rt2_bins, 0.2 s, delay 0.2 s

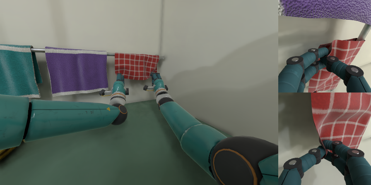R 749 -251 1046, 87 -8 48, -48 5 88, 0, tips 0 -5 146, 12 3 147, -12 3 147. L 710 -49 1046, 88 -12 46, -46 6 89, 0, tips 0 0 145, 12 -2 147, -12 0 146. Base. Head -14 14. Camera 199 -23 1088, 94 -24 -24, -24 -97 0

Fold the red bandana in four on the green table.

0 128 128 128 128 128 128 255 128 128 128 128 128 128 128 128 128 127 128 127 128 128 128 143 128 135 128 128 122 128 128 124 128 128 128 128 128 128
